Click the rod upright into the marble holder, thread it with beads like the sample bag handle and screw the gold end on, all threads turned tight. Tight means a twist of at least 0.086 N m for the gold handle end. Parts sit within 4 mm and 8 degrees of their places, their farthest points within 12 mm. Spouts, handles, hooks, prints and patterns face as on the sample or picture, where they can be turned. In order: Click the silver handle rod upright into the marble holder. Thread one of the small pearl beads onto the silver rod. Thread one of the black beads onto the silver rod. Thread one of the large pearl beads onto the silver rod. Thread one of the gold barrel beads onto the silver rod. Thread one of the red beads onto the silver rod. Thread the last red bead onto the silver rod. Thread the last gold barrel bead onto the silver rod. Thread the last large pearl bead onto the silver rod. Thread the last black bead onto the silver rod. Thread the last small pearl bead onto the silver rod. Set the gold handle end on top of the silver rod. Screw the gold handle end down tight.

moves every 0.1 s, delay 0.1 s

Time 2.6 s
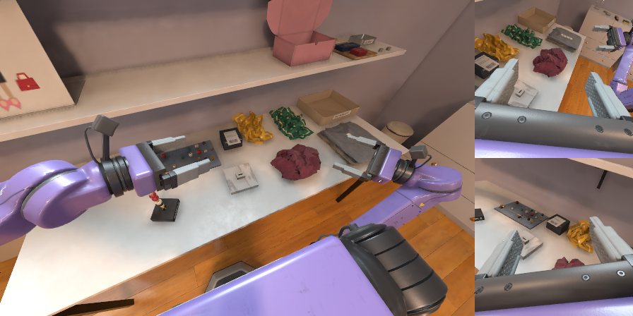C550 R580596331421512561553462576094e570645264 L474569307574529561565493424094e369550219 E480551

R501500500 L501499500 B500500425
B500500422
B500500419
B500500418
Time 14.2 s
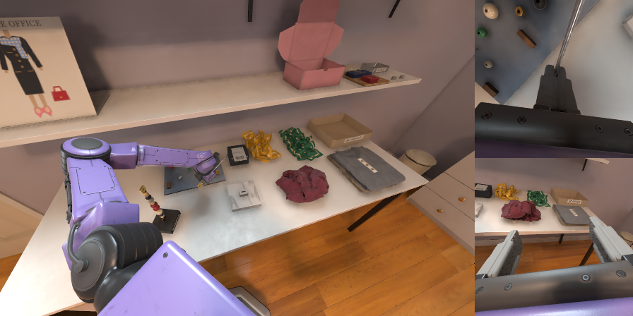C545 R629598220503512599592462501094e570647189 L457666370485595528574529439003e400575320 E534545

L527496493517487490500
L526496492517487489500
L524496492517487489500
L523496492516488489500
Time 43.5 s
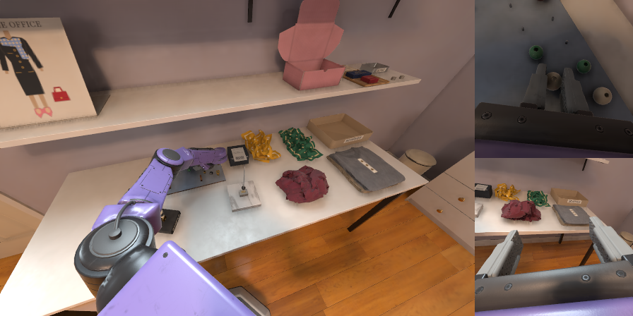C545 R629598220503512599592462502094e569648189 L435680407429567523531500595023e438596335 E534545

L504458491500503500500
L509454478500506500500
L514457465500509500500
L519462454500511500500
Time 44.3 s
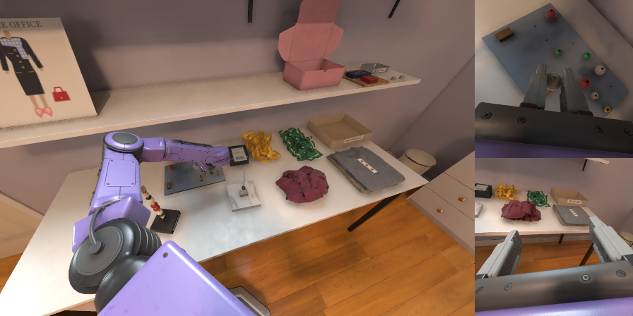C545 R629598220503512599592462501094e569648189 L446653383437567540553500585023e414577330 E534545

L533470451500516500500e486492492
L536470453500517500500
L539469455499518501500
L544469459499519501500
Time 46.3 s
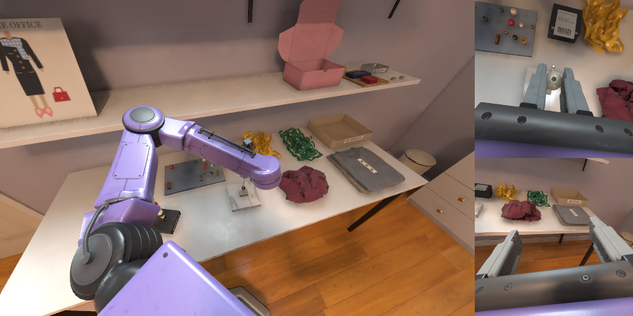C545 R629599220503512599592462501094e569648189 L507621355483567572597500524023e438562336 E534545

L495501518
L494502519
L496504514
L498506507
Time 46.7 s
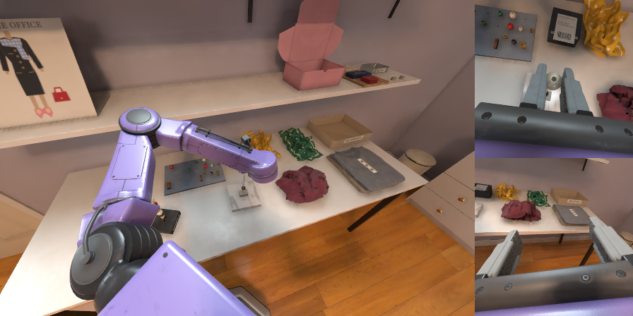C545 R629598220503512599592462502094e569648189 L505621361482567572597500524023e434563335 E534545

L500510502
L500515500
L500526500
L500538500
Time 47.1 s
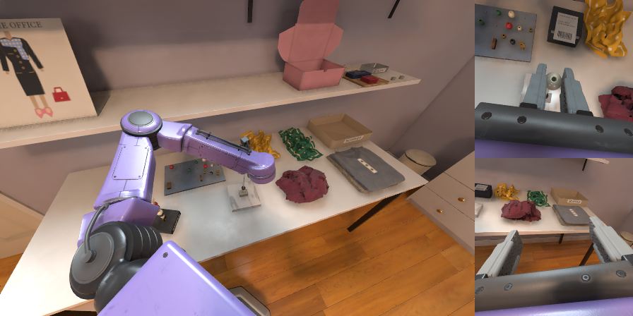C545 R629599220503512599592462501094e569648189 L505626362482567572597500524023e435566336 E534545

L500546500
L500550500
L500552499500500500500
L499552499
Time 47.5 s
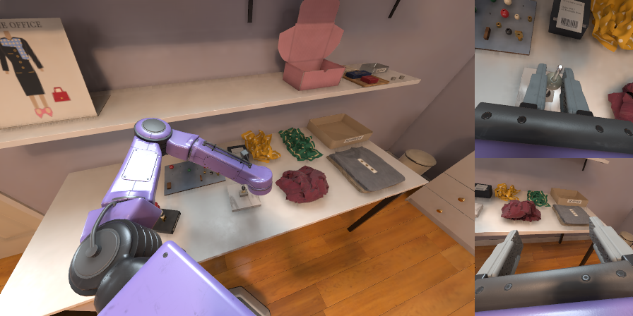C545 R629599220503512599592462501094e569648189 L505641362482567572597500524023e438571337 E534545

L500549499
L500543500
L500532500
L499521500
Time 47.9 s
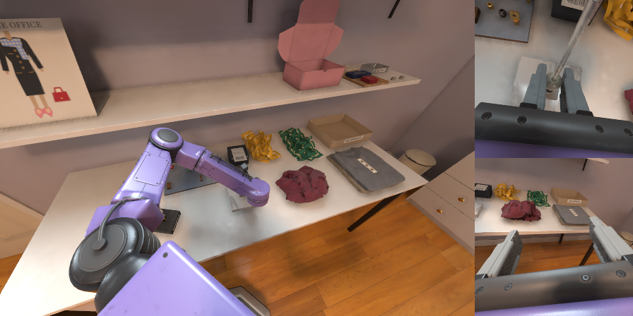C545 R629599220503512599592462501094e569648189 L505658362482567572597500524023e442580338 E534545

L500510499
L500504499500500500517
hold
hold
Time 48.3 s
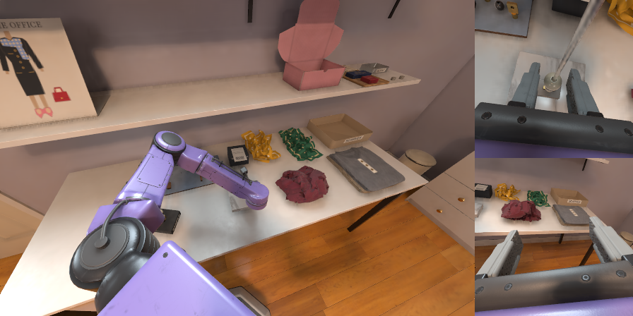C545 R629599220503512599592462501094e569648189 L505662362482567572597500524040e444583338 E534545

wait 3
L500499493
L500499484
L498499473
L492499467
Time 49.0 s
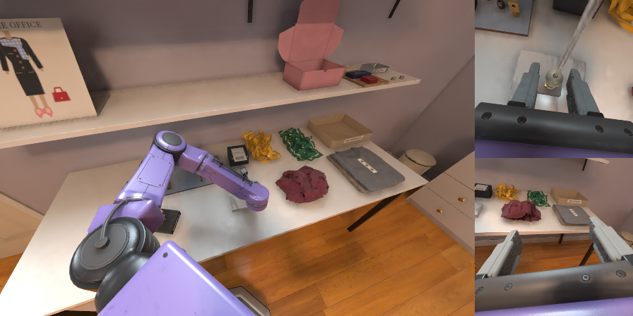C545 R629599220503512599592462501094e569648189 L505662360482567572597500524040e444583338 E534545

L478500473e486501499
L463501486499500500500e466498497
L449502503498500499500e446497491
L442502516498500499486e434496484
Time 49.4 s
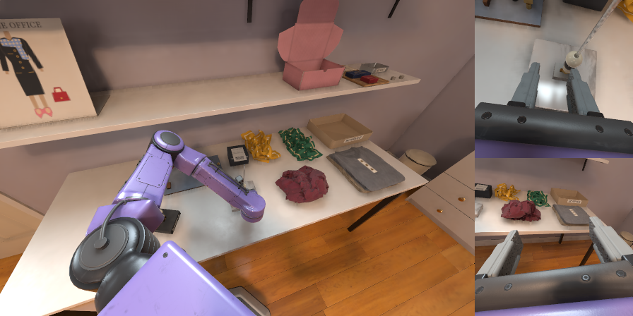C545 R629598220503512599592462501094e569648189 L498661351482567572597500524040e440582338 E534545

L443503529498500500500
L448503539497500500500
L458503549
L467503556497499499500
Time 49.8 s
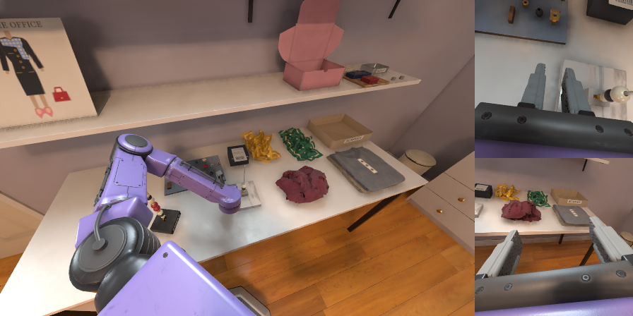C545 R629598220503512599592462502094e569648189 L479663359483569570597500524026e418581331 E534545

L477504561497500499500
L484503564497500499500
L491503565497500499500
L497503565
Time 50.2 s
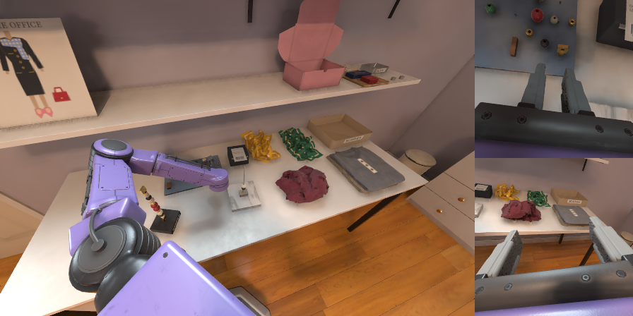C545 R629598220503512599592462502094e569648189 L469664383483572567597500524026e410581327 E534545

L501505565498500499500
L503509563498500499500
L503518556498500499500
L502526547
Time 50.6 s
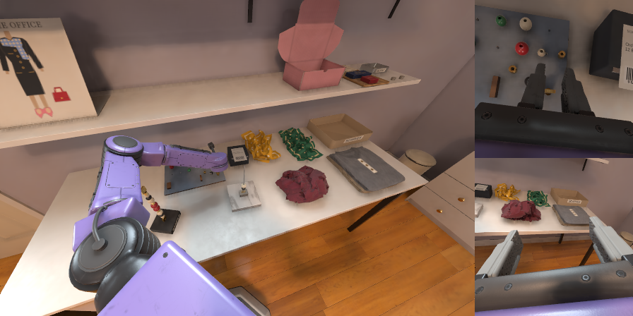C545 R629598220503512599592462501094e569648189 L468666403483574565597500524026e416581331 E534545

L500534534499501500500
L500536522
L500531511
L501522504
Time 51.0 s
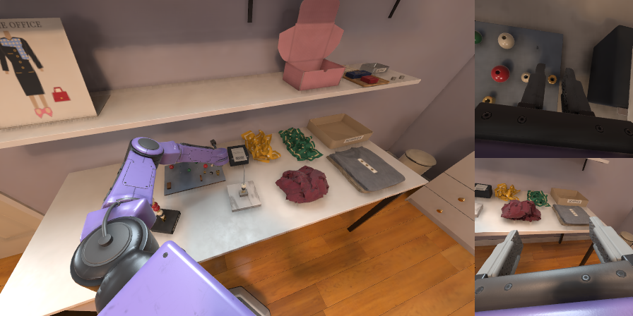C545 R629598220503512599592462501094e569648189 L468677417484575564597500524026e427587334 E534545

L502512500
hold
hold
L500501500
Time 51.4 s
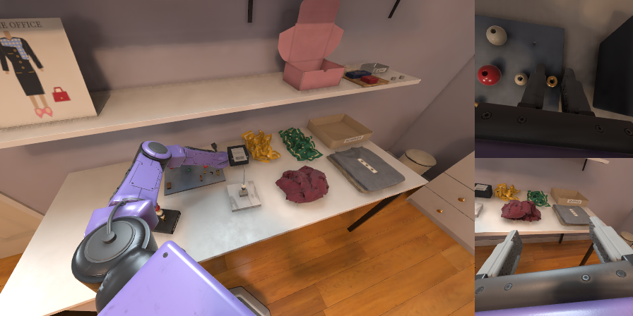C545 R629599220503512599592462501094e569648189 L468682418484575564597500524026e431590335 E534545

hold
L500500500
hold
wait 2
L501499500
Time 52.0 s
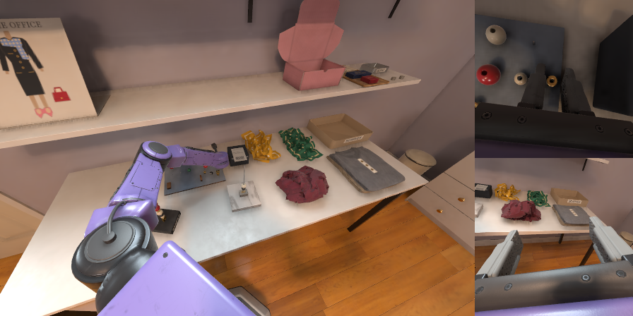C545 R629599220503512599592462501094e569648189 L468683418484575564597500524026e431590335 E534545

hold
hold
L500500500
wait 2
L499501500
L498501501
hold
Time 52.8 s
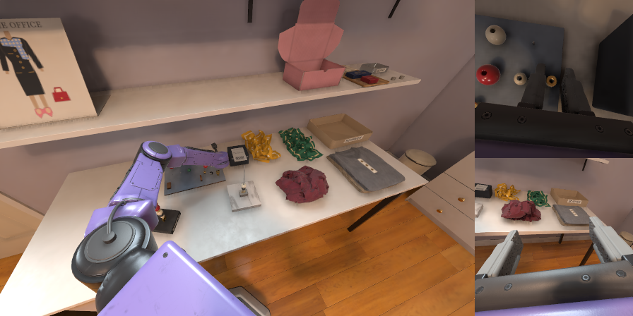C545 R629599220503512599592462501094e569648189 L468683419484575564597500524026e431590335 E534545

hold
L499500500
L499500500500500500474
hold
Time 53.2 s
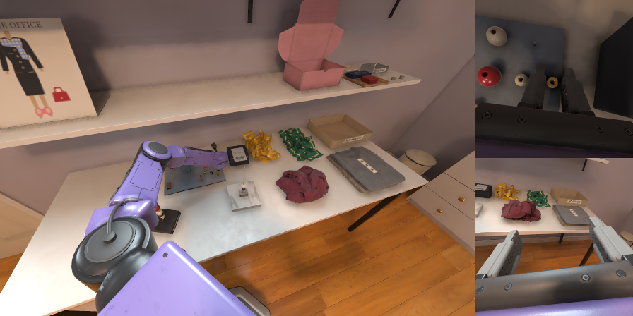C545 R629598220503512599592462501094e569648189 L468683419484575564597500524024e431590335 E534545

hold
hold
L500496500
L500488500
L501475497
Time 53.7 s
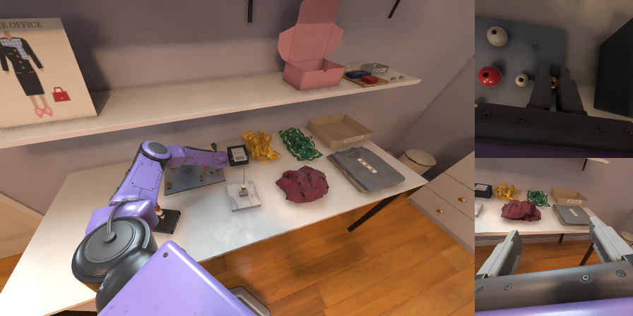C545 R629599220503512599592462501094e569648189 L468682419484575564597500524014e431590335 E534545

L501461493e477482495
L503453483
L505452469
L508455456
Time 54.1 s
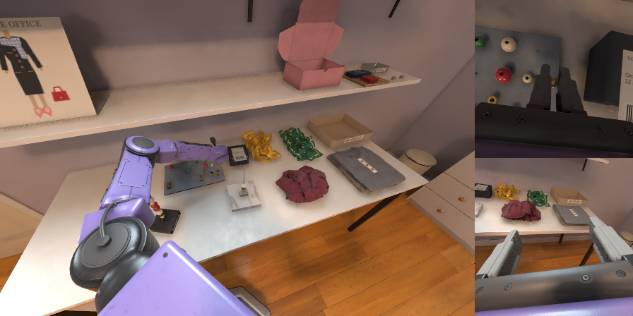C545 R629598220503512599592462502094e569647189 L468668415484575564597500524014e424584334 E534545

L510461447
L511464443
L512465442
L514466442
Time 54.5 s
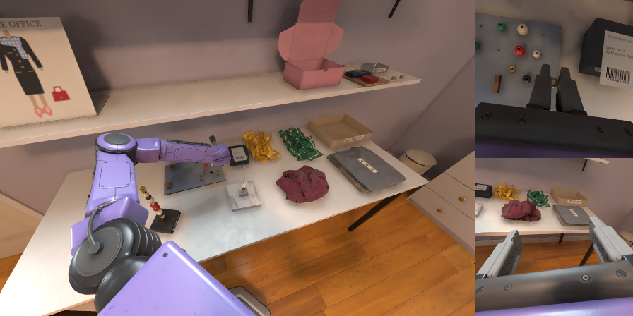C545 R629598220503512599592462501094e570648189 L472653394485575564597500523014e411577328 E534545

L515466442
L517466442
L519465443
L522465444
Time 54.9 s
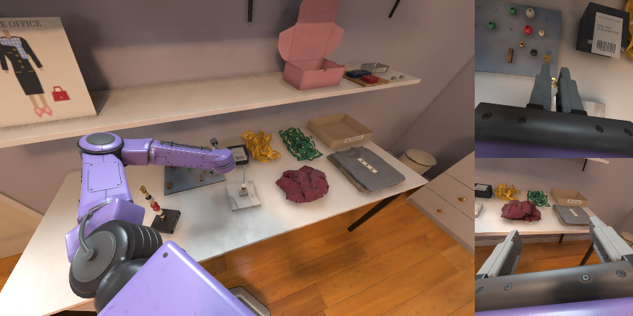C545 R629598220503512599592462501094e570648189 L478640374485575564597500524014e407574325 E534545

L526466446
L531467450
L538467456
L545469468
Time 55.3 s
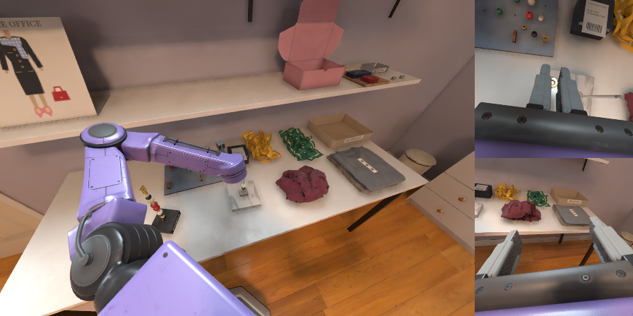C545 R629598220503512599592462501094e570648189 L487630358484575564597500524014e412569328 E534545

L550474483e554480518
L547481497
L537490506
L522495508
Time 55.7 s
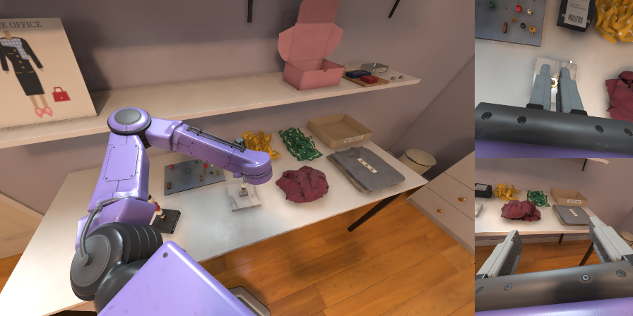C545 R629598220503512599592462501094e569648189 L502621352483575564597501524014e430562334 E534545

L510498506
L503499502500500499500
hold
L500500500
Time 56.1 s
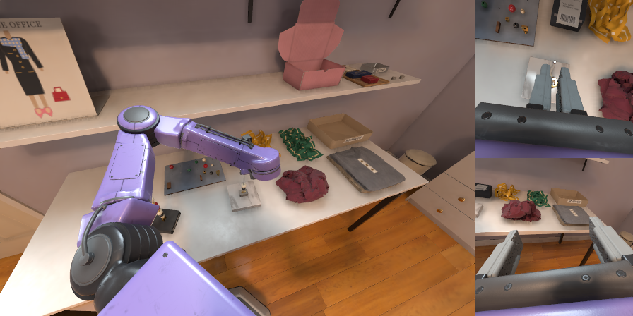C545 R629598220503512599592462501094e569648189 L507621354484575564597500524014e435561335 E534545

hold
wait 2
L499501500
hold
hold
